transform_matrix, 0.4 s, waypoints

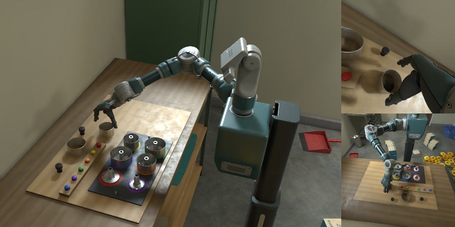R 667 -202 75, 0 0 -100, 97 -24 0, 96, tips 15 -10 124, 24 102 126, 7 104 125, -10 40 66, -21 40 59. Base. Camera 20 1081 1135, 21 -79 -58, -96 -28 4
matrix: 0.242 0.970 -0.004 0.667 0.970 -0.242 0.000 -0.202 -0.001 -0.004 -1.000 0.075; gripper: 0.096; thumb: 0.015 -0.010 0.124; index: 0.024 0.102 0.126; middle: 0.007 0.104 0.125; ring: -0.010 0.040 0.066; little: -0.021 0.040 0.059
base: 0.000 0.000 0.000

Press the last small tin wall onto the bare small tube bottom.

matrix: 0.243 0.970 -0.003 0.666 0.970 -0.243 0.000 -0.202 -0.001 -0.003 -1.000 0.048; gripper: 0.072; thumb: 0.015 0.005 0.124; index: 0.024 0.092 0.125; middle: 0.007 0.090 0.125; little: -0.021 0.039 0.059
